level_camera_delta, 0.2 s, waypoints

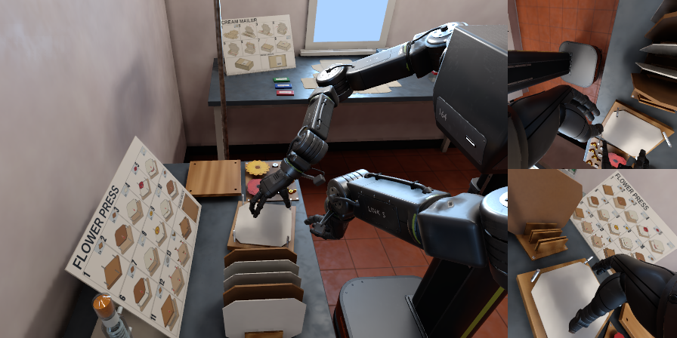R 46 644 654, -4 100 0, -94 -4 -34, 81, tips 13 -11 103, 20 89 104, 5 89 105, -9 33 56, -18 32 51. L 132 574 529, -57 58 58, -66 -74 9, 13, tips 13 -27 104, 19 -52 106, 5 -52 106, -8 -34 55, -18 -33 50. Base. Camera 736, 0 61 79, 100 0 0

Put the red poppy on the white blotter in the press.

R483501507500480496500t500500500m500500500r500500500l500500500 L500500500500500500501t500500500m500499500l500500500 B500500500
